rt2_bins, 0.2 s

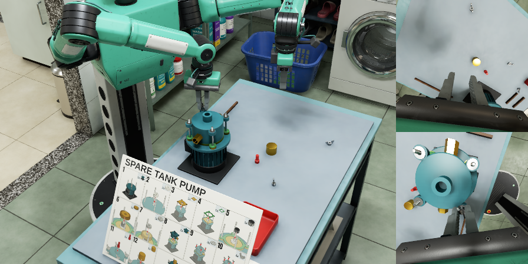R 471 39 216, -1 0 -100, -70 -72 1, 12. L 574 293 259, 0 0 -100, 73 -69 0, 30. Base. Camera 1564 -676 1123, -67 42 -61, 56 83 -4

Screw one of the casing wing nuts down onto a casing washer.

0 128 128 128 128 127 48 239 128 128 128 128 128 128 186 128 128 128
